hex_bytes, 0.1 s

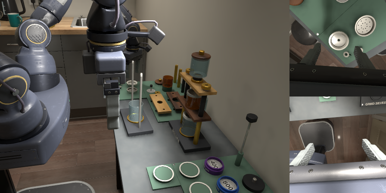R -61 231 386, 0 100 0, 22 0 -97, 110. L -46 434 1065, 0 100 0, -54 0 -84, 76. Base. Camera 503, 2 47 88, 100 -4 0

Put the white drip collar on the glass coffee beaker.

8008008008008008000007FD8008238008008004E7800800800
